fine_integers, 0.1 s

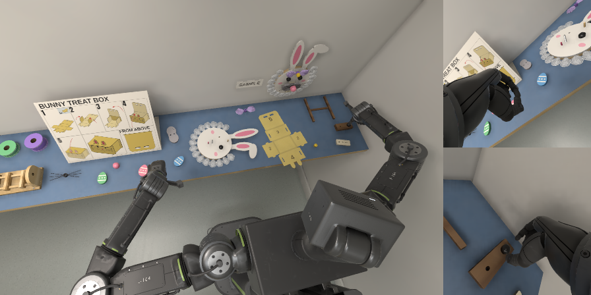R 521 -620 54, 0 0 -100, 23 -97 0, 21, tips 13 17 104, 12 63 105, 5 37 62, -8 34 55, -18 33 50. L 394 348 151, 0 0 -100, -100 0 0, 0, tips 14 -34 89, 17 -43 91, 6 -37 57, -8 -35 51, -18 -34 46. Base. Camera 99 236 1019, 38 -14 -91, -21 -98 7
52123,-62002,5396,31185,3703,-29,2082,1256,1652,10430,1226,6297,10511,479,3690,6210,-799,3360,5528,-1818,3294,4974,39449,34800,15076,-22151,22234,6,0,1375,-3425,8933,1706,-4309,9073,581,-3717,5673,-847,-3487,5064,-1775,-3404,4569,0,0,0

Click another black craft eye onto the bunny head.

52452,-61822,3601,31178,3702,1,2065,1225,1654,10431,1203,6295,10505,469,3687,6216,-802,3353,5529,-1806,3303,4973,39439,34792,15083,-22149,22235,-5,0,1464,-3597,8902,1716,-4218,9002,584,-3723,5630,-859,-3475,4989,-1760,-3431,4515,4,10,1
